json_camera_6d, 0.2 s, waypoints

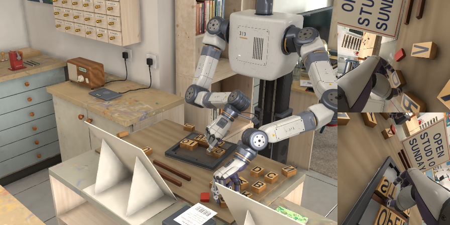R 182 147 1627, -28 77 57, -57 34 -75, 25, tips 14 19 124, 15 74 125, 6 45 62, -10 43 56, -22 42 51. L 193 289 1319, 6 100 2, 99 -6 10, 27, tips 15 -17 124, 15 -76 126, 7 -44 74, -10 -40 66, -22 -39 59. Base. Camera 825, -2 -92 -39
{"right": {"position": [0.182, 0.147, 1.627], "rotation": [0.774, 0.534, -0.342, -0.566, 0.340, -0.751], "gripper": 0.025, "thumb": [0.014, 0.019, 0.124], "index": [0.015, 0.074, 0.125], "middle": [0.006, 0.045, 0.062], "ring": [-0.010, 0.043, 0.056], "little": [-0.022, 0.042, 0.051]}, "left": {"position": [0.193, 0.289, 1.319], "rotation": [-0.105, -0.010, 0.994, 0.993, -0.063, 0.104], "gripper": 0.027, "thumb": [0.015, -0.017, 0.124], "index": [0.015, -0.076, 0.126], "middle": [0.007, -0.044, 0.074], "ring": [-0.010, -0.040, 0.066], "little": [-0.022, -0.039, 0.059]}, "base": [0.000, 0.000, 0.000]}

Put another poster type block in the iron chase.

{"right": {"position": [0.183, 0.148, 1.626], "rotation": [0.774, 0.533, -0.342, -0.566, 0.340, -0.751], "gripper": 0.024, "thumb": [0.015, 0.018, 0.124], "index": [0.015, 0.075, 0.125], "middle": [0.006, 0.044, 0.063], "ring": [-0.010, 0.042, 0.057], "little": [-0.022, 0.042, 0.051]}, "left": {"position": [0.193, 0.289, 1.319], "rotation": [-0.105, -0.010, 0.994, 0.993, -0.062, 0.105], "gripper": 0.012, "thumb": [0.015, -0.021, 0.124], "index": [0.015, -0.071, 0.125], "middle": [0.007, -0.044, 0.073], "ring": [-0.010, -0.040, 0.066], "little": [-0.021, -0.039, 0.059]}, "base": [0.000, 0.000, 0.000]}
